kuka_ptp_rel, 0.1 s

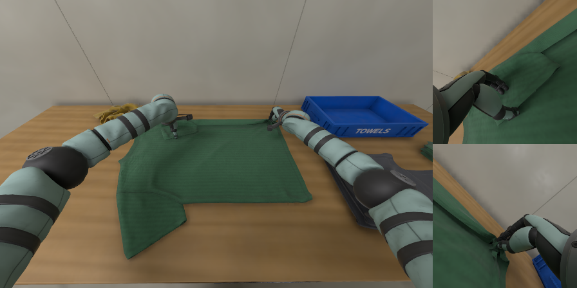R joints 77 43 -49 50 37 -31 52, 835 -273 28, 51 1 -86, 86 1 51, 0, tips 11 35 104, 18 42 105, 2 42 104. L joints 89 40 -62 60 74 -86 88, 741 190 17, -3 -2 -100, -93 -36 4, 42, tips 13 -12 104, 18 -66 105, 3 -67 105. Torso joints 133. Base. Head 0 28. Camera 233 0 441, 72 0 -70, 0 -100 0

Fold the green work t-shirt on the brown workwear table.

L: PTP_REL {A1 0.05, A2 -0.22, A3 0.01, A4 -0.60, A5 -0.10, A6 0.32, A7 -0.42}
L: GRIP(32.1)
L: SET_index({index_x 0.0, index_y 0.9, index_z 0.0})
L: SET_middle({middle_x 0.0, middle_y 1.0, middle_z 0.0})
